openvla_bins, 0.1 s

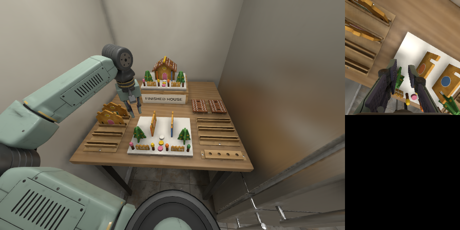R -176 -19 549, -1 67 74, 90 -31 30, 24. Base. Head 0 43. Camera 503, 0 -73 -68

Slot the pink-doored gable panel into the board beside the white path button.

115 124 127 127 113 112 51 128 128 128 128 128
